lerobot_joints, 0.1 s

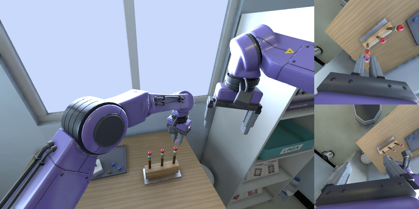R joints 140 24 69 80 90 124 -172, 478 -101 449, 0 0 -100, 0 100 0, 94. L joints 132 -11 22 63 14 -81 27, 588 37 243, 0 0 -100, 39 92 0, 19. Torso joints 720. Base. Camera 138 22 700, 83 21 -51, 24 -97 0
{"right_j1.pos": 139.7, "right_j2.pos": 24.4, "right_j3.pos": 68.7, "right_j4.pos": 80.1, "right_j5.pos": 89.8, "right_j6.pos": 124.4, "right_j7.pos": -172.3, "right_grip.pos": 100, "left_j1.pos": 132.4, "left_j2.pos": -11.5, "left_j3.pos": 22.0, "left_j4.pos": 63.4, "left_j5.pos": 13.9, "left_j6.pos": -81.4, "left_j7.pos": 27.0, "left_grip.pos": 20, "t1.pos": 719.6, "forward.pos": 0.0, "left.pos": 0.0, "turn_left.pos": 0.0}

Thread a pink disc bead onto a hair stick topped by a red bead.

{"right_j1.pos": 139.7, "right_j2.pos": 24.4, "right_j3.pos": 68.7, "right_j4.pos": 80.1, "right_j5.pos": 89.8, "right_j6.pos": 124.5, "right_j7.pos": -172.3, "right_grip.pos": 100, "left_j1.pos": 131.7, "left_j2.pos": -11.5, "left_j3.pos": 21.5, "left_j4.pos": 64.7, "left_j5.pos": 13.0, "left_j6.pos": -78.9, "left_j7.pos": 26.0, "left_grip.pos": 0, "t1.pos": 719.6, "forward.pos": 0.0, "left.pos": 0.0, "turn_left.pos": 0.0}
